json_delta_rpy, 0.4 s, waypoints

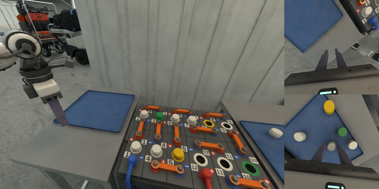R 288 -705 45, 0 0 -100, -89 -45 0, 50. L 500 241 151, 0 0 -100, -77 -64 0, 30. Base. Camera 158 -12 461, 83 -11 -54, -13 -99 0

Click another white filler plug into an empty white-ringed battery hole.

{"right": {"position": {"x": 0.0, "y": 0.0, "z": -10.0}, "rotation": {"roll": 0.2, "pitch": -0.1, "yaw": -0.2}, "grip": 0.21}, "left": {"position": {"x": -0.2, "y": -1.0, "z": -0.1}, "rotation": {"roll": 0.0, "pitch": -0.1, "yaw": 0.0}}}
